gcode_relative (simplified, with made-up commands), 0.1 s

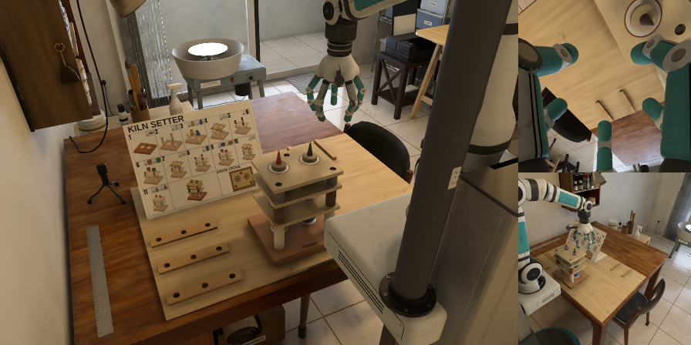R 457 22 376, 0 0 -100, 99 12 0, 90, tips 0 -53 146, 50 -16 147, 31 43 147, -31 43 147, -50 -16 146. Base. Camera -383 560 860, 77 -29 -57, -38 -93 -4

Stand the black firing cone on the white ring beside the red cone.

M2
